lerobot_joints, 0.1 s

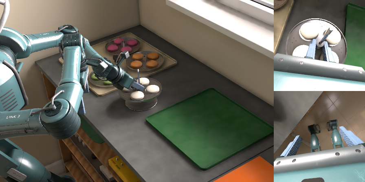R joints 100 16 -78 106 -76 101 -87, 353 0 994, 0 0 -100, 0 -100 0, 110. L joints 64 53 -77 115 -152 92 94, 519 296 839, 58 39 -71, 56 -83 0, 19. Torso joints 308. Base. Camera 619 -1212 1824, -6 83 -55, 100 1 -9
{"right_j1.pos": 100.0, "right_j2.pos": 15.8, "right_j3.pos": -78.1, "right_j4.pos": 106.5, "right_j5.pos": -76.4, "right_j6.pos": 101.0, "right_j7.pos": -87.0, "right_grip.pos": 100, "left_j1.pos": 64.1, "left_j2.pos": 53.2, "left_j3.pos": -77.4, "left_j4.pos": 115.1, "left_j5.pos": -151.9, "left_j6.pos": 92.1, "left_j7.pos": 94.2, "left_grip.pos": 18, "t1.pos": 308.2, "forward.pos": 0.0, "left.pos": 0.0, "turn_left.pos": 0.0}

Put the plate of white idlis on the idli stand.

{"right_j1.pos": 99.8, "right_j2.pos": 15.9, "right_j3.pos": -78.2, "right_j4.pos": 106.7, "right_j5.pos": -76.6, "right_j6.pos": 100.9, "right_j7.pos": -86.9, "right_grip.pos": 100, "left_j1.pos": 61.3, "left_j2.pos": 52.4, "left_j3.pos": -79.6, "left_j4.pos": 112.8, "left_j5.pos": -155.3, "left_j6.pos": 89.0, "left_j7.pos": 96.4, "left_grip.pos": 0, "t1.pos": 309.9, "forward.pos": 0.1, "left.pos": 0.1, "turn_left.pos": 0.0}
